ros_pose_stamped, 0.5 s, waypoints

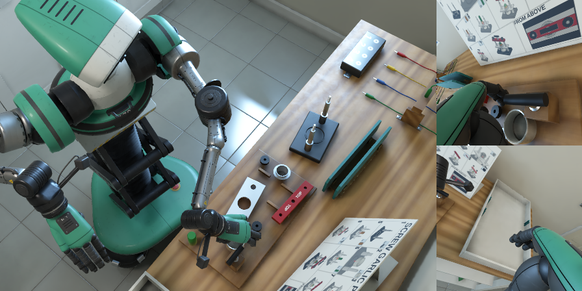R 457 -299 1168, 0 0 -100, 100 0 0, 96, tips 15 -12 123, 21 106 124, 4 106 125, -13 107 122, -28 104 102. L 623 19 935, -12 10 -99, -68 -73 1, 79, tips 15 0 124, 23 -93 126, 6 -94 125, -10 -40 66, -21 -39 60. Base. Camera 935 -289 2223, -39 32 -86, 65 76 -2
right_pose: {position: {x: 0.4571, y: -0.2989, z: 1.1682}, orientation: {x: -0.707, y: -0.707, z: 0.000, w: 0.000}}
right_gripper: {position: 0.0960}
right_thumb: {thumb_x: 0.0150, thumb_y: -0.0120, thumb_z: 0.1231}
right_index: {index_x: 0.0211, index_y: 0.1056, index_z: 0.1242}
right_middle: {middle_x: 0.0040, middle_y: 0.1063, middle_z: 0.1253}
right_ring: {ring_x: -0.0125, ring_y: 0.1067, ring_z: 0.1216}
right_little: {little_x: -0.0281, little_y: 0.1044, little_z: 0.1022}
left_pose: {position: {x: 0.6235, y: 0.0189, z: 0.9352}, orientation: {x: -0.928, y: 0.364, z: 0.075, w: 0.023}}
left_gripper: {position: 0.0785}
left_thumb: {thumb_x: 0.0150, thumb_y: 0.0000, thumb_z: 0.1244}
left_index: {index_x: 0.0233, index_y: -0.0933, index_z: 0.1258}
left_middle: {middle_x: 0.0059, middle_y: -0.0937, middle_z: 0.1253}
left_ring: {ring_x: -0.0099, ring_y: -0.0401, ring_z: 0.0660}
left_little: {little_x: -0.0214, little_y: -0.0391, little_z: 0.0595}
base: {forward: 0.0000, left: 0.0000, turn_left: 0.000}

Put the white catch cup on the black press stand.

right_pose: {position: {x: 0.4571, y: -0.2987, z: 1.1683}, orientation: {x: -0.707, y: -0.707, z: 0.000, w: 0.000}}
right_thumb: {thumb_x: 0.0149, thumb_y: -0.0120, thumb_z: 0.1231}
left_pose: {position: {x: 0.6195, y: 0.0233, z: 0.9235}, orientation: {x: -0.928, y: 0.364, z: 0.075, w: 0.023}}
left_gripper: {position: 0.0697}
left_thumb: {thumb_x: 0.0150, thumb_y: -0.0050, thumb_z: 0.1244}
left_index: {index_x: 0.0233, index_y: -0.0903, index_z: 0.1259}
left_middle: {middle_x: 0.0059, middle_y: -0.0887, middle_z: 0.1253}
left_ring: {ring_x: -0.0100, ring_y: -0.0403, ring_z: 0.0654}
left_little: {little_x: -0.0206, little_y: -0.0389, little_z: 0.0594}
base: {forward: 0.0000, left: 0.0001, turn_left: 0.000}
